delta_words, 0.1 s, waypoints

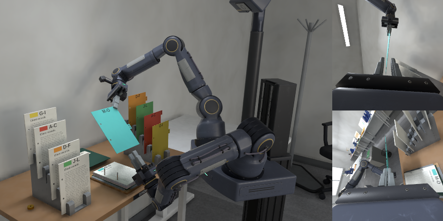R -218 395 1442, 1 49 -87, -59 71 39, 0. L -119 563 1290, -58 -71 39, -59 70 40, 18. Base. Camera 746, 1 27 96, 100 -4 0

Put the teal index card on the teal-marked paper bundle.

R up 1 away 1 tipaway 0 open 1 L left 19 up 23 away 12 tipaway 0 B500500500
